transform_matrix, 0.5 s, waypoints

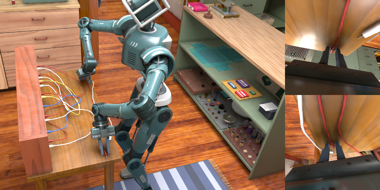R 334 -289 886, 15 -56 -82, 97 26 0, 20. L 358 385 886, 2 57 -82, -100 3 0, 21. Base. Camera 618 1392 1979, -32 -75 -58, -94 35 7
right matrix: -0.210 0.966 0.149 0.334 0.789 0.258 -0.558 -0.289 -0.578 0.000 -0.816 0.886; gripper: 0.020
left matrix: -0.024 -1.000 0.015 0.358 -0.818 0.029 0.574 0.385 -0.574 0.001 -0.819 0.886; gripper: 0.021
base: 0.000 0.000 0.000

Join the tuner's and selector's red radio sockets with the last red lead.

right matrix: -0.212 0.966 0.146 0.334 0.792 0.258 -0.554 -0.290 -0.573 -0.002 -0.820 0.884; gripper: 0.002
left matrix: -0.023 -1.000 0.016 0.358 -0.818 0.029 0.575 0.385 -0.575 0.000 -0.818 0.884; gripper: 0.000
